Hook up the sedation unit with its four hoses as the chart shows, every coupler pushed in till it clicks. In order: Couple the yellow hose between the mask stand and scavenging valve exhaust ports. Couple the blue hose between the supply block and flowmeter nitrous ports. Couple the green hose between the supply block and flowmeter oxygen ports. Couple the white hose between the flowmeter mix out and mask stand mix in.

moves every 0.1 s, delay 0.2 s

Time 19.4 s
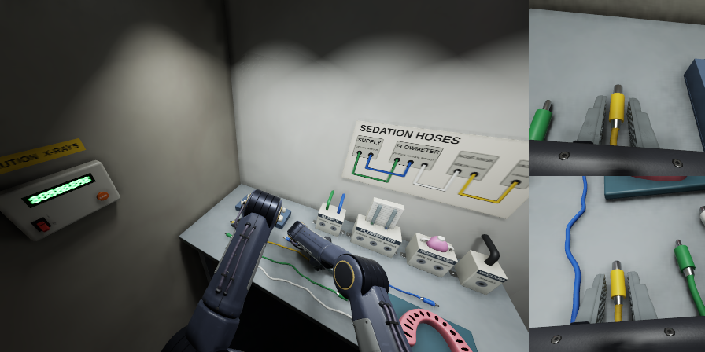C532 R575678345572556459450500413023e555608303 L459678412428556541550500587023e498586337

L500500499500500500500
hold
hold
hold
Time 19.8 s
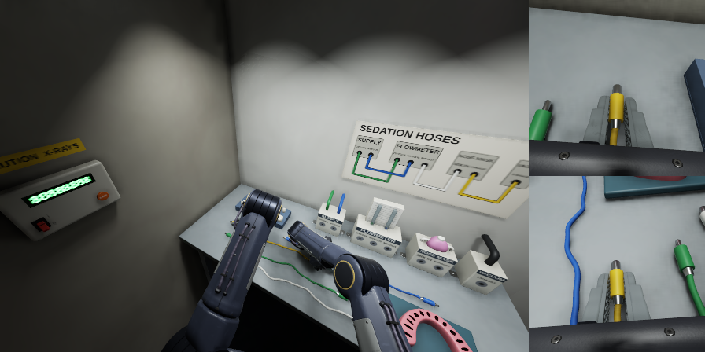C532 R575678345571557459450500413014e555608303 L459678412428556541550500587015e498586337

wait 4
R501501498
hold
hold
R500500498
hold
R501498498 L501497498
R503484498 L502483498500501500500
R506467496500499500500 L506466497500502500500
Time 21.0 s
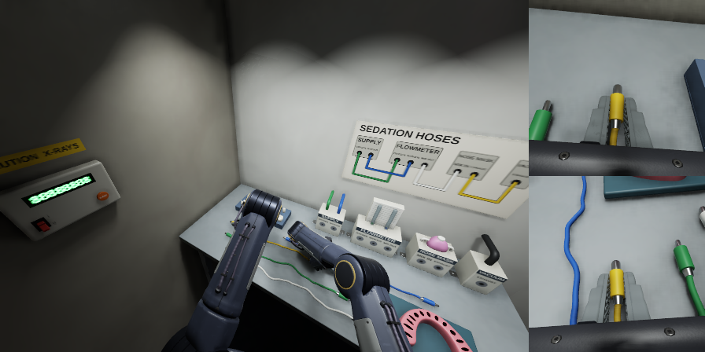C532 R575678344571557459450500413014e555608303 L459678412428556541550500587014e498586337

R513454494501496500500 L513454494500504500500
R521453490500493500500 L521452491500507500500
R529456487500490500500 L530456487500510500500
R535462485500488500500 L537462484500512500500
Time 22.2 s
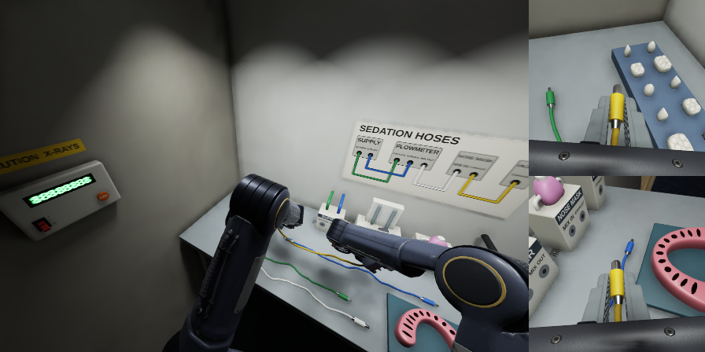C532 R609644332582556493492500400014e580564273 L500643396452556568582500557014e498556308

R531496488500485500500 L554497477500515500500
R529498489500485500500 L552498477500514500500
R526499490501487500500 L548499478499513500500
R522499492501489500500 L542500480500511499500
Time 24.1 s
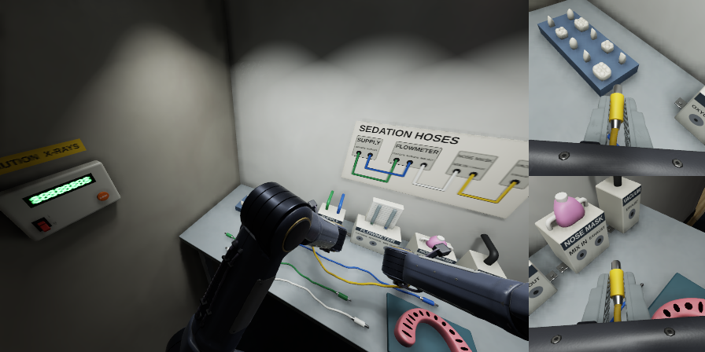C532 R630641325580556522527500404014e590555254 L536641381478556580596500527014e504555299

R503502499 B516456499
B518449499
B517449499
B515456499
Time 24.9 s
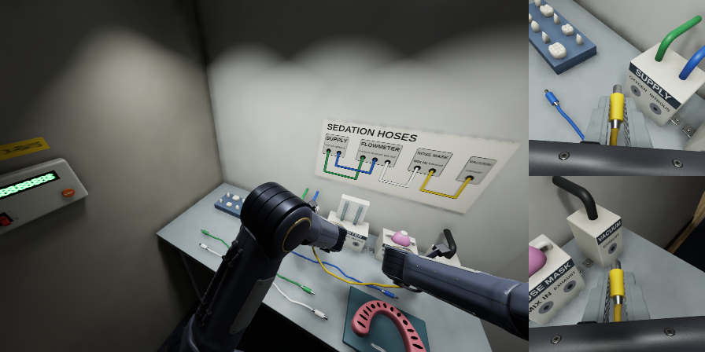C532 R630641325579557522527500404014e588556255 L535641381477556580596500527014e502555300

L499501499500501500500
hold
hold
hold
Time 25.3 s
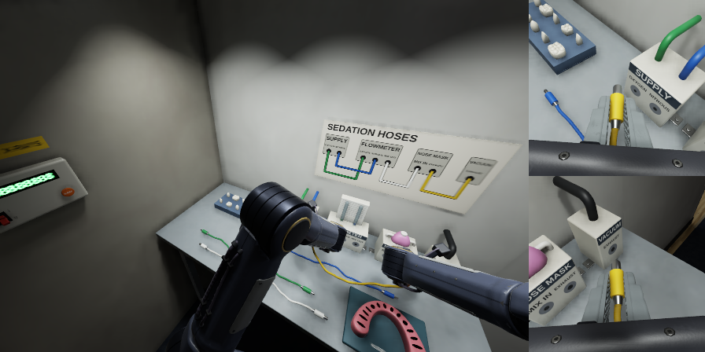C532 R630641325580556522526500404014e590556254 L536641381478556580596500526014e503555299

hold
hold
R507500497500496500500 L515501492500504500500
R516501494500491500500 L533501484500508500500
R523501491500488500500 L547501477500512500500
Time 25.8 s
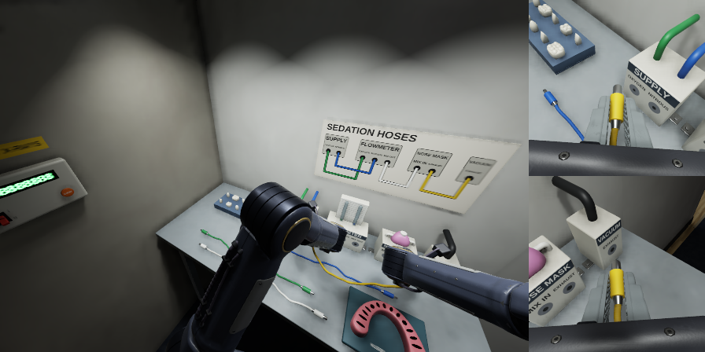C532 R630641325580557522527500404014e590555254 L536641381478556580596500526014e504555299

R523501491500487500500 L551501476500513500500
R522501492501486500500 L553503476500513500500
R522502492501487500500 L552503476500513499500
R521502493500487500500 L552504475500513499500
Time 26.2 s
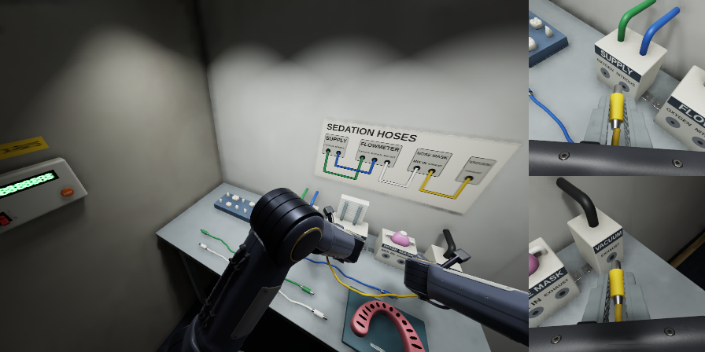C532 R640641322575556535543500410014e594553244 L555641372492556582600501510014e510557295

R520503493500487500500 L553505475500513499500
R520503493500487500500 L553506476500513500500e520513491
R520504494500487500500 L553507477500513500500e521515492
R519505495500487500500 L552509476500513500500e521516493
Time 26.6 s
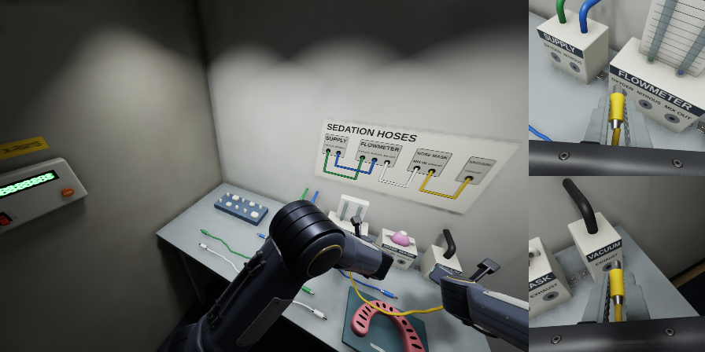C532 R649642319567557549559500419014e597553237 L578643362507556583600500492014e518562292

R518507495500487500500 L551510477500513499500
R518508496501487500500 L551512478500513499500
R518509497501488500500 L551515479500512499500
R518511497500488500500 L551519479500512500500
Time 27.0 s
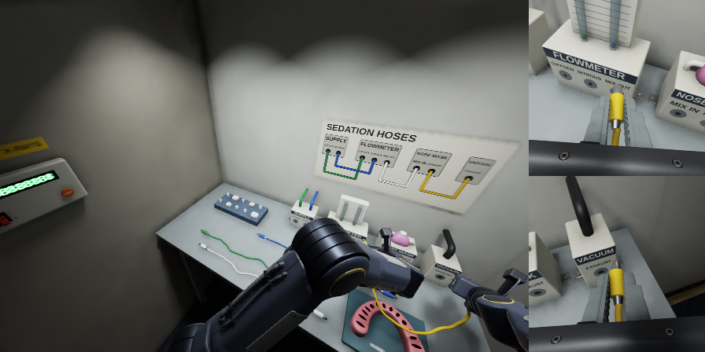C532 R657645317556557560573500432014e604557231 L600647352522556580597500474014e526569290

R517513499500488500500 L549522482500511500500
R517517501500489500500 L545529485500510499500
R516520502500491500500 L540535490500509499500
R512521504501494499500 L528537496500507500500
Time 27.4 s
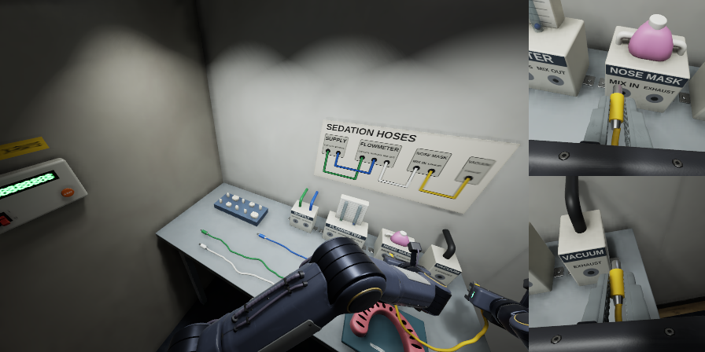C532 R665650317545557569584500445014e615567222 L621655345534556575591500459014e536583290

R507519505501497499500 L516533501500504500500
R502512504 L506520502
hold
L498500500
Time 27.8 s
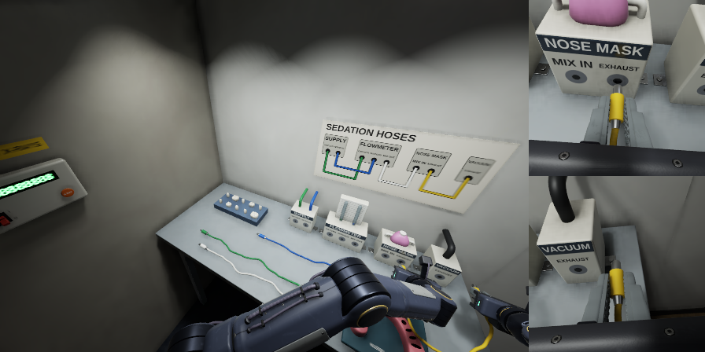C532 R670658319540556572587500452014e623576220 L632669343540557572587500451014e542596290

hold
hold
R499500500 L497499501
L496497503499500500500
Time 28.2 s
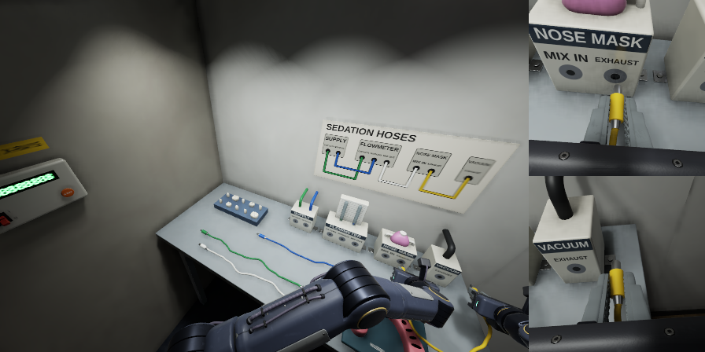C532 R670659319540556572587500451014e623576220 L632670343540556572587500451014e542596290

L497497504
L500499504
L502500505
L503500507
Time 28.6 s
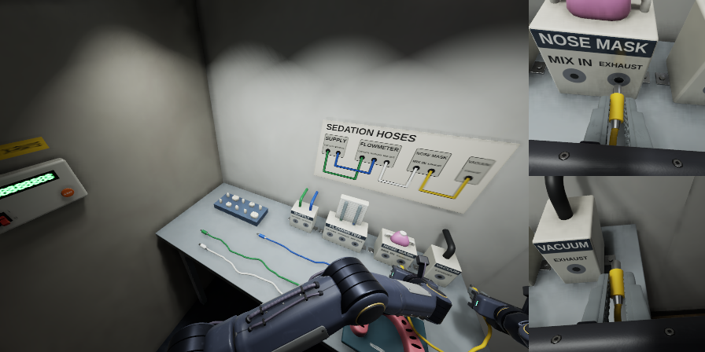C532 R670658319540556572587500451014e623576220 L632669345540557572587500451014e541596292

L504500509
L504500511
L505499512
L506500513
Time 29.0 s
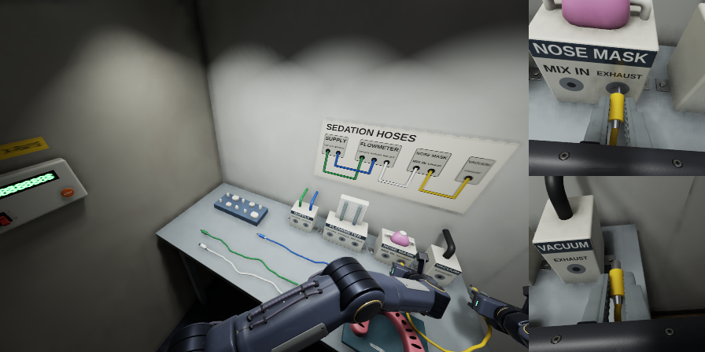C532 R670658319540556572587500451014e623576220 L634669348540557572588500452014e542599294

L505500511
L502500507
L499499502
L497499497e500493492
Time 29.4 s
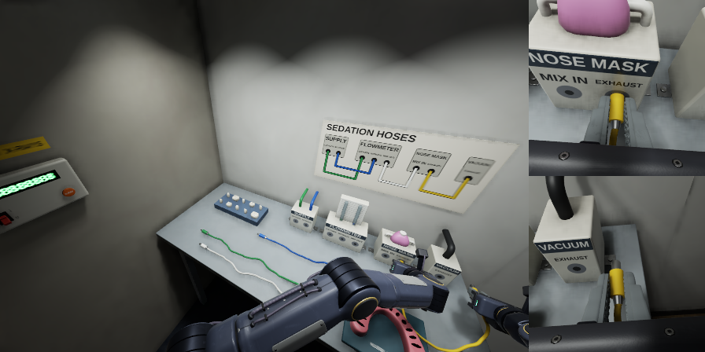C532 R670658319540556572587500451014e623577221 L635669350539558571588500452014e542601296

L496499496
hold
hold
hold
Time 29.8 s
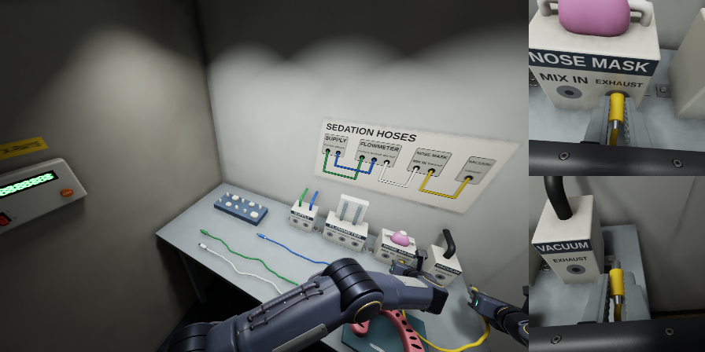C532 R670658319540556572587500451014e622576220 L634669349540557571587500451014e542599293

L497499497500499500516
hold
hold
hold
hold
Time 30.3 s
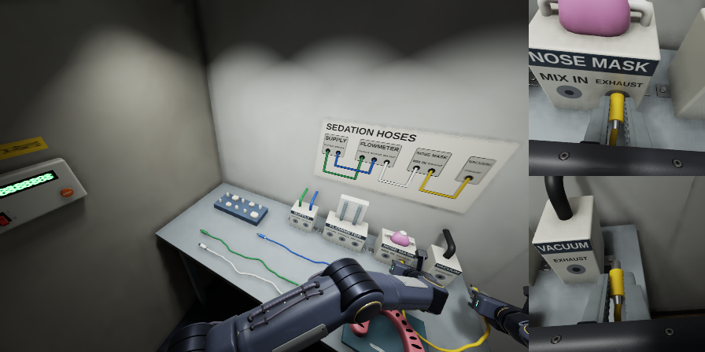C532 R670658319540556572587500451014e622576220 L634669349540557572587500451017e542599293

hold
L498498499500500500515
R497500500 L496483499
R495500502 L493466498
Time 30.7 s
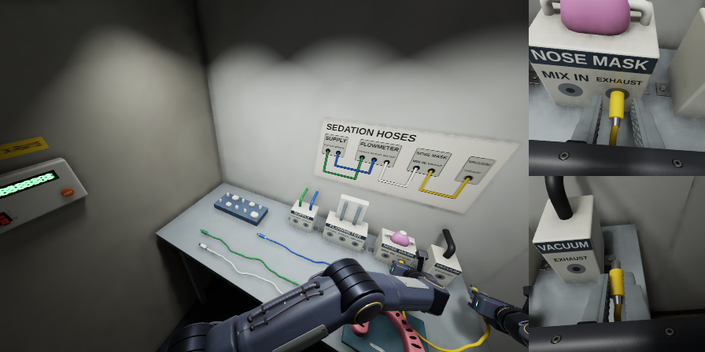C532 R670658319540556572587500451014e623576220 L634668349540557572588500452037e542599293

R489500507 L482458497
R481501513 L469462495
R474506517499500500500 L456476494
R471512520 L452490492
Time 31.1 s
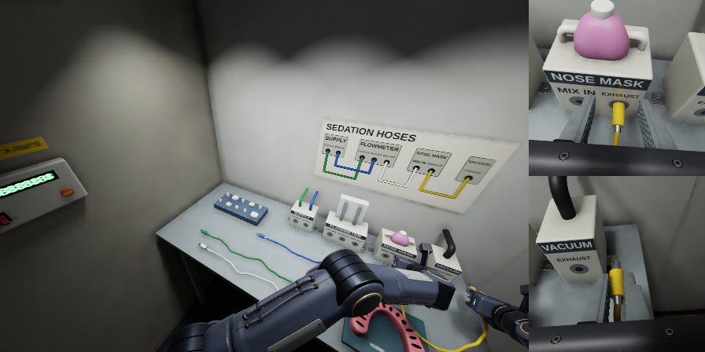C532 R667659321540556572587500452014e622575224 L629655348540557572587500452045e535584293

R477523516 L461499494
R487529507500500500500e509517515 L479501497501499500500
R495521502 L491502499
hold
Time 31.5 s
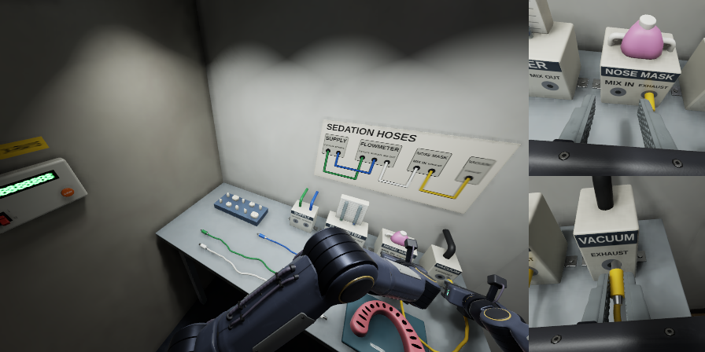C532 R658665328540557572587500452014e623578232 L614651345540557572587500451045e528571290

hold
R498500499
R499501500
R501501503
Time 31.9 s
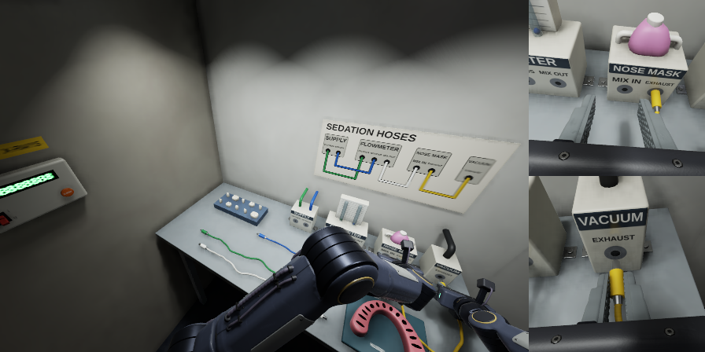C532 R657668328540557572588500452014e624579233 L612651345540556572588500452045e527571290

R502500506
R503500508
R503500508
R504500509
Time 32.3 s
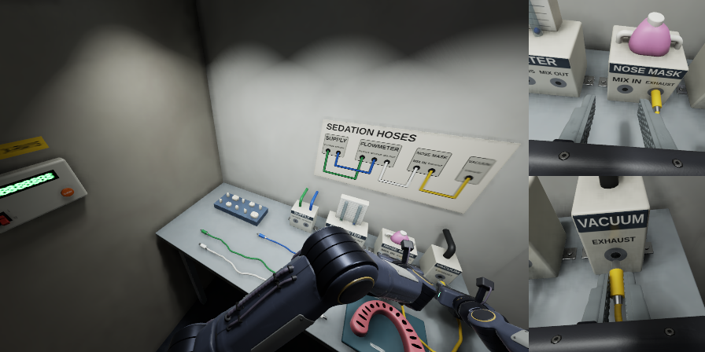C532 R658669330540557572588500452014e624580235 L612651345539556572588500452045e527571290

R505500511
R505500512
R505500512
R505500511
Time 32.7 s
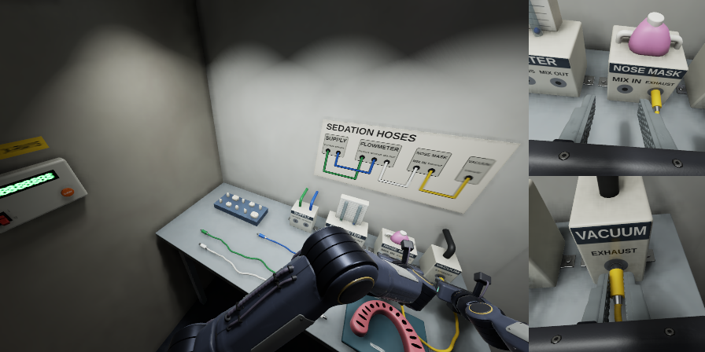C532 R660669334540557572588500452014e624581238 L612651345540556573588500452045e528571290

R503500507
R500500502
R498500497
R497500496
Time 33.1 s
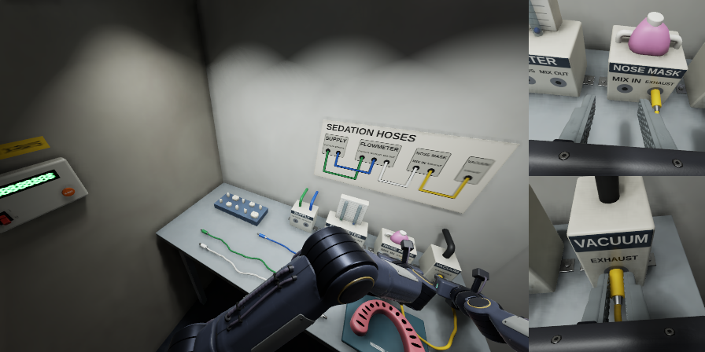C532 R661669335539558571588500452014e624581239 L613651346540556572588500452045e528571291

L498499499500500500500
hold
hold
R497500498500500500516
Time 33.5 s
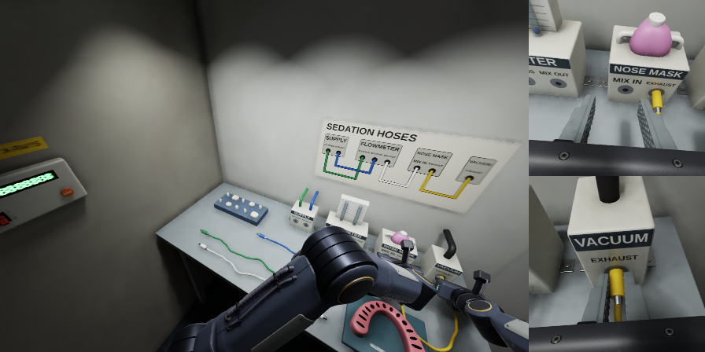C532 R661669334540557572588500452014e624581237 L612651345539557572588500452045e527571290

hold
hold
hold
R497500497
hold
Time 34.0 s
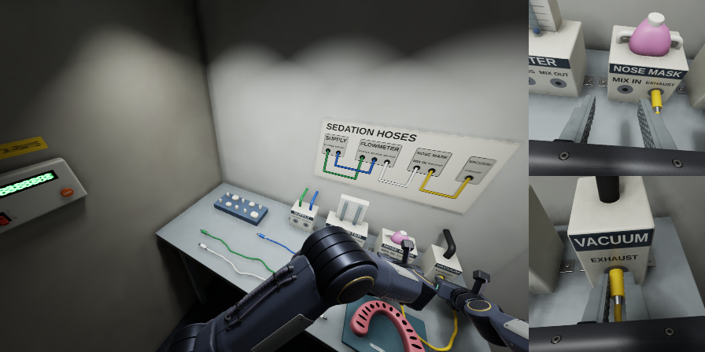C532 R660669334540557572588500452028e624581237 L612651345539557572588500452045e527571290

R498498498500500500515 L497500499
R495484492500502500500 L489498496500498500500
R491470485499505501500 L477496495500495500500
R488464482498510501500 L460494500500490500500e488483491
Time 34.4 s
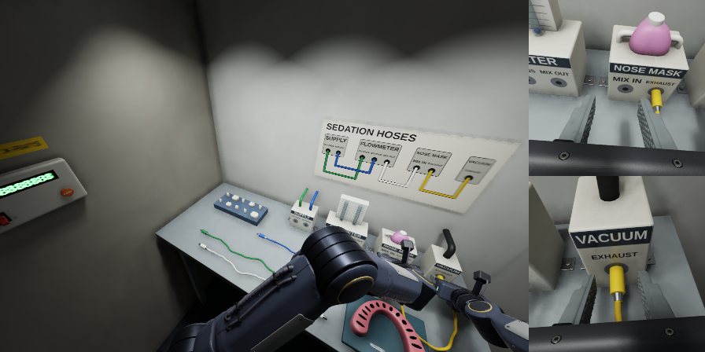C532 R660667332540557571587500451045e622578236 L611651345539557573588500453045e526570289

R488469482497514502500 L447495510500485500500e485482493
R489476484496517502500 L441497517500482500500
R491483486496519503500 L442499520500482500500
R491488489497520503500e456476527 L442499523501481500500
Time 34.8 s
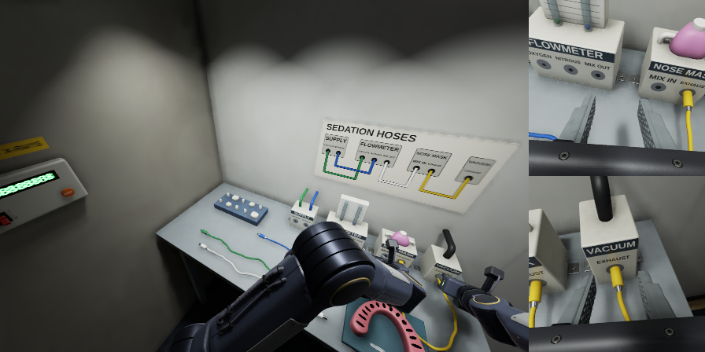C532 R656654326551561561577500436045e607561240 L592649348525557578595500470045e521563287

R490491490497520503500e459483526 L442499524501481500500
R490494492497519503500e466489523 L443499524500481500500
R488496494497519503500 L444499525500480500500
R486498495497519503500 L444500525500480500500
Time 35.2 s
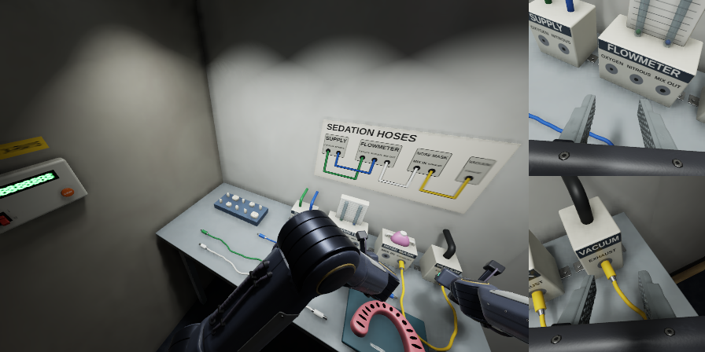C532 R652649321562565544557501418045e591554249 L569648357504556583600500495045e516559289

R484500496498519504500 L446501524500481500500
R483501496498520504500 L447501524501481500500
R481501498498520504500 L448500523501480500500
R479502500499519504500 L449501523500480501500
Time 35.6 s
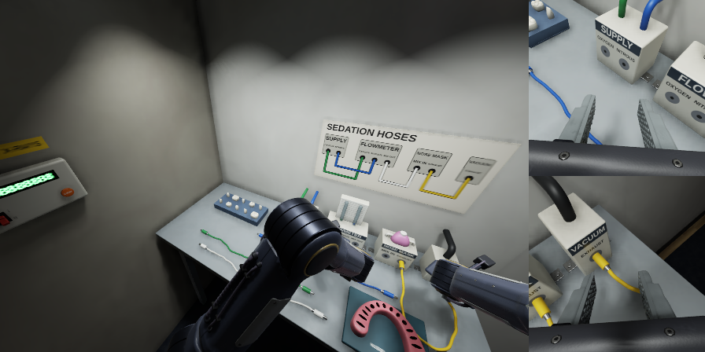C532 R646649320568570521529500404045e586553254 L545648369478556580596500526045e512558294

R478503500499519504500 L451502522500481500500e496503514
R477504501499519505500 L454503520500481500500
R475504502500519505500 L456503518501481500500
R473505503500519504500 L456505518500481501500
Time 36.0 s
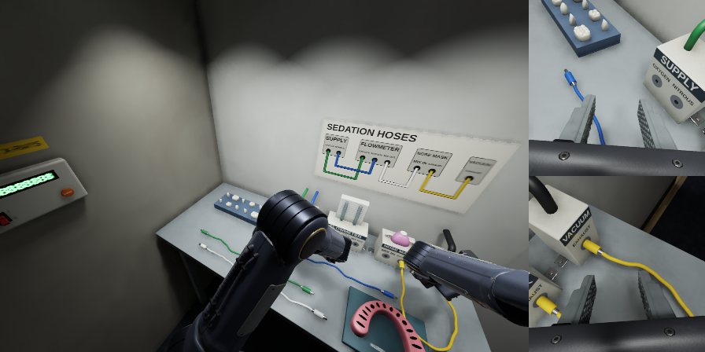C532 R638650320567574504506500400045e583555260 L528648377460556573587500549045e510559300

R472507504500519504500 L458506517500481501500
R471509505501519504500 L460509516500481500500
R469512506501519504500 L462512515501481500500
R467517507501519504500 L464517514501481500500
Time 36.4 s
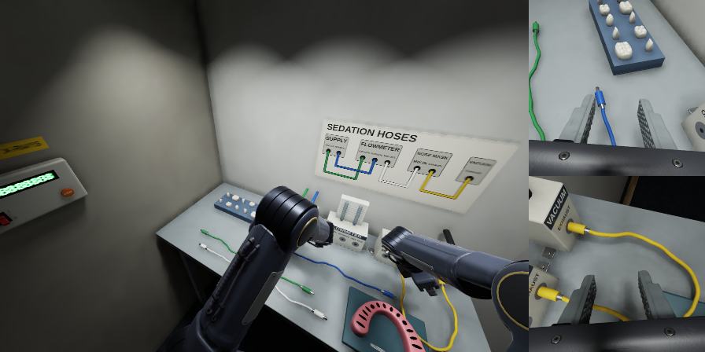C532 R627652322561578487478500402045e580559268 L510651384441555559571500571045e509563308

R467523507501518504500 L467524512500482500500
R474528506501514503500 L475530509500486500500
R483528503501509502500 L485530504500492500500
R493519500 L494520501
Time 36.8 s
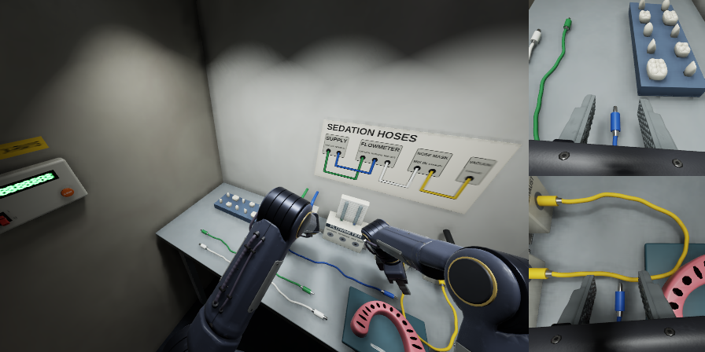C532 R614661325552581474455500411045e576566278 L497660389428555542551500586045e510572318

R498508499 L498508499500499500500
hold
hold
hold
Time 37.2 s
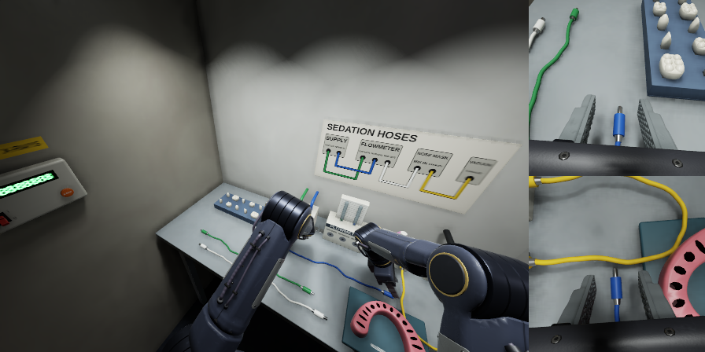C532 R612666325550582473452500412045e576569280 L495665390427555540548500588045e511575321

hold
L501500499
hold
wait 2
R500509501498501496478 L500509502501500500478
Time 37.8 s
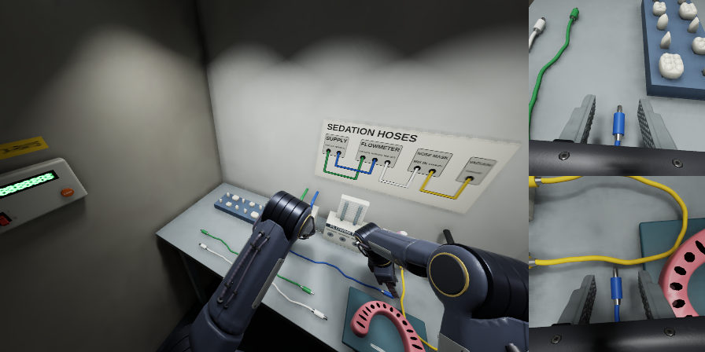C532 R613666325550582473452500412045e576569280 L496665390427555540548500588045e511575320

R499517503496501493500 L500518505
R499525503495501491500 L499526505
R500526501495501491500 L499527503500501501500
R500524499497500493500 L499524500
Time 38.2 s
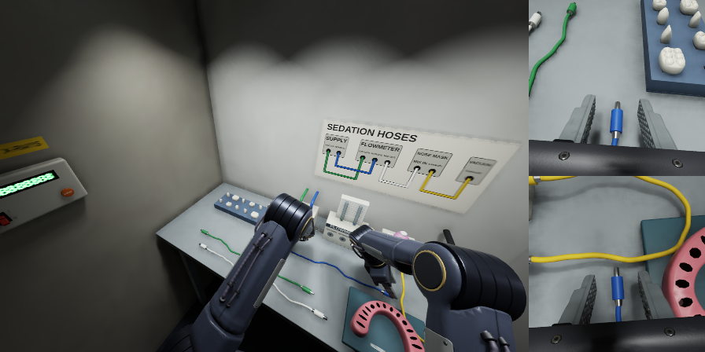C532 R613671326556576468451500413030e573575286 L496671391427555540548500588045e513580323

R500519499 L500518499
R499511498 L500511499
R500504499
hold
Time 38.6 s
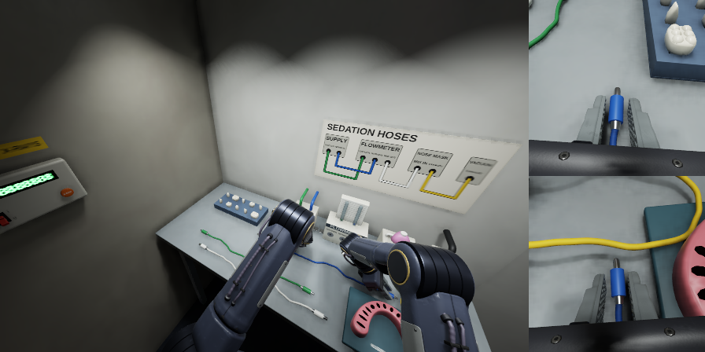C532 R613679326561572466451500413023e570581291 L496679392427554541549500587023e516586325

R500501499500500500477 L499500499500500500477
hold
hold
hold
R499500499
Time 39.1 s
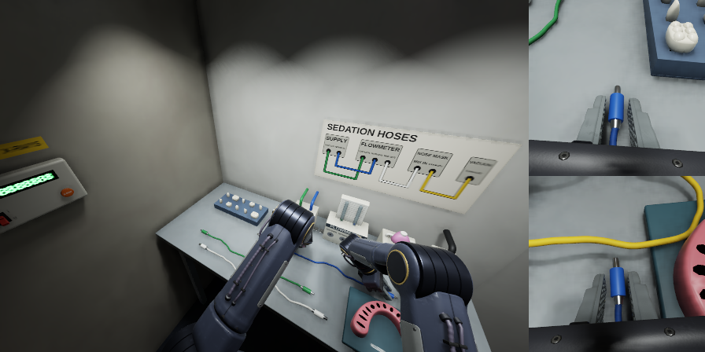C532 R613679326561572466451500413023e571582291 L496679392427554541549500587021e516586325

hold
hold
hold
R496486492 L496486491e498485491
R490472482 L490472482e494470482
